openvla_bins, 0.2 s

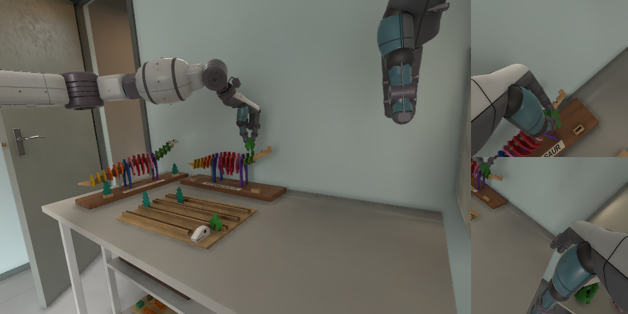R 234 -69 351, 6 98 18, 51 -19 84, 119, tips 21 -14 152, 30 130 154, 6 130 155. L 53 -73 912, 8 98 20, -75 19 -64, 2, tips 21 -41 153, 24 -71 155, 9 -55 79. Base. Camera 338, -6 -98 -18

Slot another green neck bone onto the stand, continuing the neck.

128 128 128 128 128 128 255 128 128 128 128 128 128 128 128 128 138 122 146 129 102 122 0 128 128 128 128 128 128 128 128 128 128 128 128
